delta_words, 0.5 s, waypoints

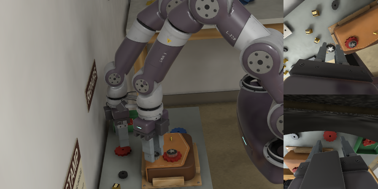R -135 801 1297, -1 100 0, -23 0 97, 64. L -31 730 1083, 0 100 0, 64 0 77, 29. Base. Camera 857, -4 45 89, 100 9 0

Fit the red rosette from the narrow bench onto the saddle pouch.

R left 2 down 42 near 3 tipaway 0 L right 0 close 10 B500500500
